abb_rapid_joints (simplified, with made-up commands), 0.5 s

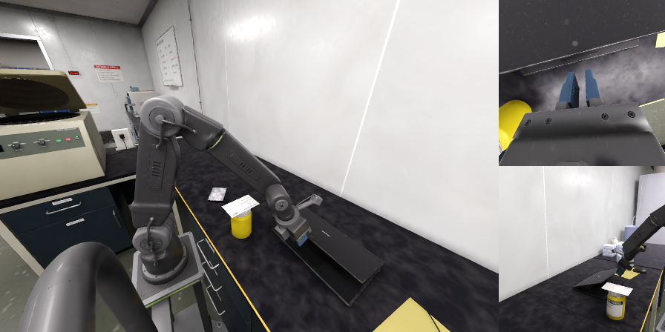R joints 18 11 125 2 17 -22, 380 -172 133, 43 -13 -89, 1 -99 15, 15. Camera 65 -420 567, 44 78 -44, 87 -49 0
MoveAbsJ [17.8,11.4,124.6,1.6,17.3,-21.6], v10, fine, tool0;
g_MoveTo 14.6;

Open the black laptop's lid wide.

MoveAbsJ [17.8,13.7,124.2,1.2,15.3,-21.3], v20, fine, tool0;
